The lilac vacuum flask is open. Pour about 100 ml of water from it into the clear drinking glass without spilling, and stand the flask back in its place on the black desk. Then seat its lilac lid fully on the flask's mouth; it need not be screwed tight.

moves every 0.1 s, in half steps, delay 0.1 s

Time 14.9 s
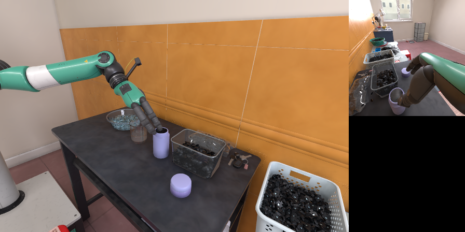C523 R484560380548587512534493406090t521502653i530613655m506613655

R551484409489464517500
R553506409489466517500
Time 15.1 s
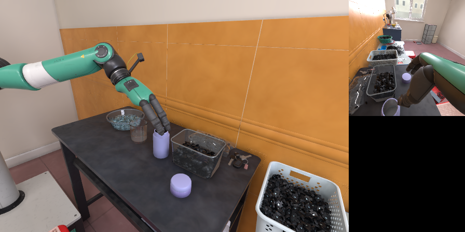C523 R489558370540591514548493413090t521502653i530613655m506613655

R554524414491468518500
R552540417491468516500
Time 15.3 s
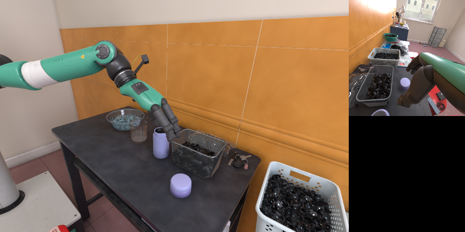C523 R495560360531594516560494420090t521502653i530613655m506613655

R549554425491468516500
R541570439491468516500
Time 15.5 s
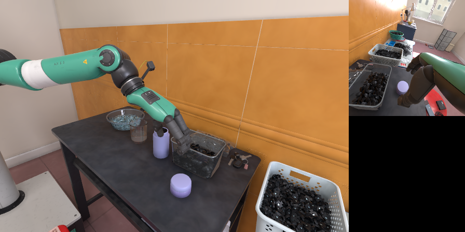C523 R499564354525596516567495426090t521502653i530613655m506613655

R534578458491470516500
R520566478493478512500
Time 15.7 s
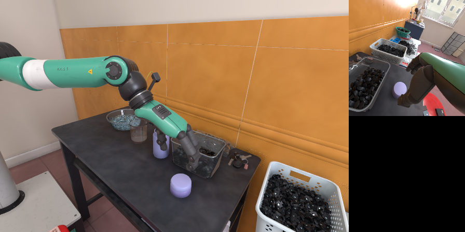C523 R504575347514598515578499438090t521503653i530613655m506613655

R509544495495486507500
R502524501
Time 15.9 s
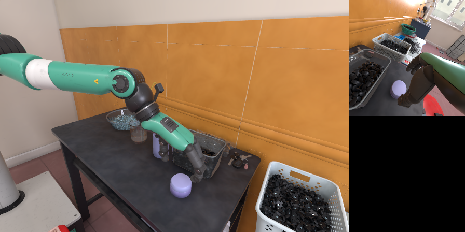C523 R505579346510598515581500442090t521503653i530613655m506613655

R499510502500498500500
hold
